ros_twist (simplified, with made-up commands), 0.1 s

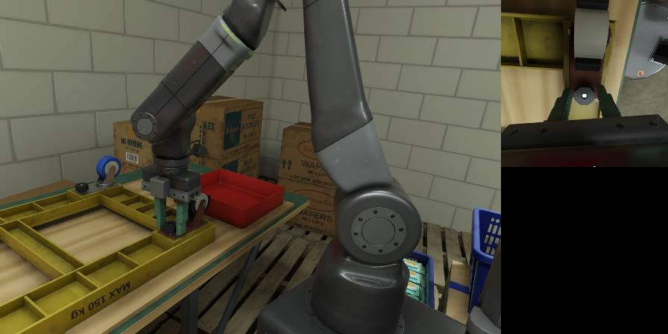R 408 144 80, 0 0 -100, -94 -34 0, 40. Base. Camera -125 479 413, 66 -69 -30, -70 -71 8

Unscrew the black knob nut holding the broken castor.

twist: {linear: {x: -0.008, y: -0.002, z: -0.002}, angular: {x: -0.01, y: 0.00, z: -2.07}}
gripper: {position: 0.040}
cmd_vel: {linear: {x: 0.000, y: 0.000}, angular: {z: 0.00}}
